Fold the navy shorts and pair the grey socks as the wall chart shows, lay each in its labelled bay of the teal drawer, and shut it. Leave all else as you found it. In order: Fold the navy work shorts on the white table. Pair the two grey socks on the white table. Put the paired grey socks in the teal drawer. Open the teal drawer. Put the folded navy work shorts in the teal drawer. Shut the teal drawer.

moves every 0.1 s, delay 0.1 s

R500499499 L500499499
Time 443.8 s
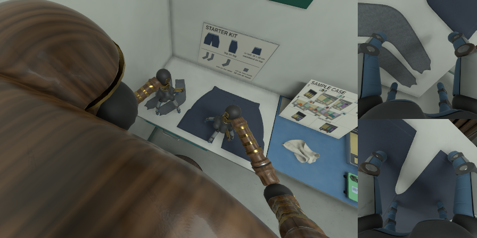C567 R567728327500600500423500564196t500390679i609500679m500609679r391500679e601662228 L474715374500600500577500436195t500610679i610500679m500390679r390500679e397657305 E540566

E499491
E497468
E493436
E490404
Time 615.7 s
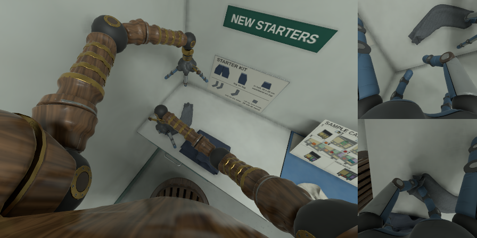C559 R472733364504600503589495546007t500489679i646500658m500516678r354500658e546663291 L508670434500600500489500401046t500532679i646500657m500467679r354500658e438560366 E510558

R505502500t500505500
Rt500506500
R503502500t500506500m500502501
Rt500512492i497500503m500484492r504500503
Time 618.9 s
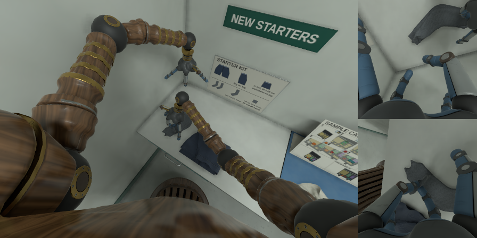C559 R483719368473595486585530544000t500495679i615500677m500514677r384500677e556664289 L508670434500600500489500401046t500532679i646500657m500467679r354500658e438560366 E510558

R509498503497500507500
R509499503497500506500
R509499504497500506500
R509499504496500506500
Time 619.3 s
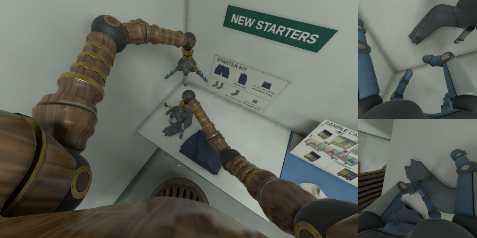C559 R486718370465592482582539542000t500495679i615500677m500514677r384500677e558664290 L508670434500600500489500401046t500532679i646500657m500467679r354500658e438560366 E510558

R510499504496500506500
R510499503497500507500
R510500503497500507500
R510499503497500506500
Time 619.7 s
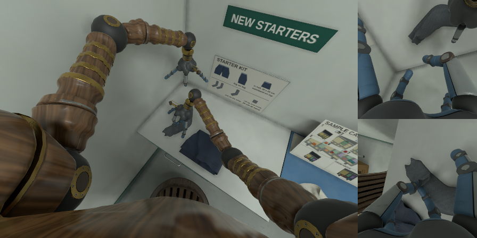C559 R490718372455586477577551540000t500495679i615500677m500514677r384500677e560663291 L508670434500600500489500401046t500532679i646500657m500467679r354500658e438560366 E510558

R510499504497500506500
R509500504497500506500
R510502504498500505500
R510503503498500504500
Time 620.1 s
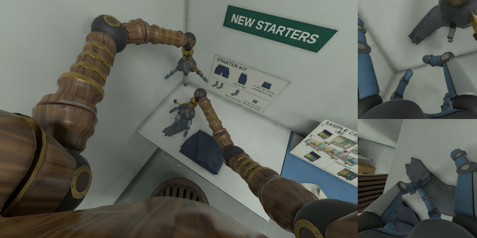C559 R494718374448581473572559537000t500495679i615500677m500514676r384500677e562662293 L508670434500600500489500401046t500532679i646500657m500467679r354500658e438560366 E510558

R510504503498500504500
R510506504498501504500
R510507504498501504500
R510508503499500503500
